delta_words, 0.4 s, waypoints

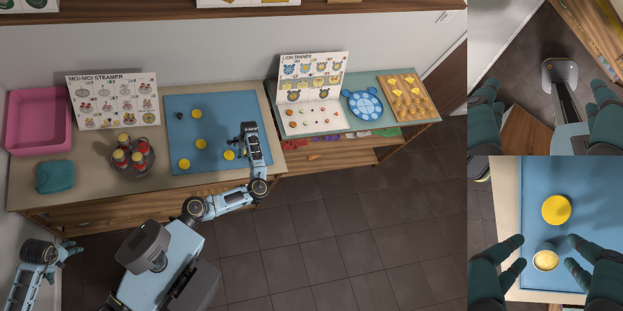R 245 1501 761, -1 100 -1, -28 1 96, 53, tips 19 -34 131, 19 35 131, -19 34 132, -19 -34 132. L -426 1259 159, 0 100 0, 56 0 83, 112, tips 19 66 131, 19 -66 131, -19 -66 131, -19 66 131. Base. Camera 1607, 12 89 43, 99 -14 0

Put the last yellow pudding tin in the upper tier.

R right 49 down 11 away 7 tipaway 1 cw 7 tipright 1i500500500m500500500r500500500 L right 0 B500500500
